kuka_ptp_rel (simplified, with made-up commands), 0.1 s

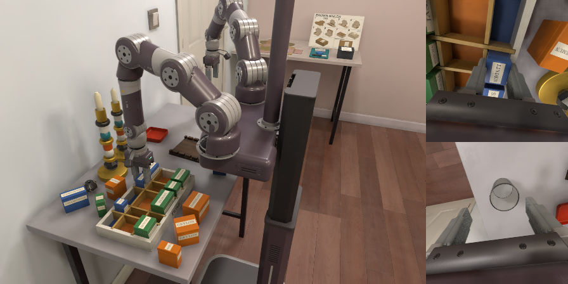R joints 51 33 21 78 0 48 -51, 353 -546 239, 0 0 -100, 0 100 0, 94. L joints -8 50 15 114 0 2 -82, 383 142 71, 0 0 -100, 100 1 0, 37. Torso joints 907. Base. Camera -190 919 813, 29 -80 -53, -94 -35 1

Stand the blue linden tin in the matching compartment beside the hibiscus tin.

L: PTP_REL {A1 -0.02, A2 -0.02, A3 0.03, A4 -0.03, A5 -0.37, A6 -0.06, A7 0.32}
L: GRIP(51.6)
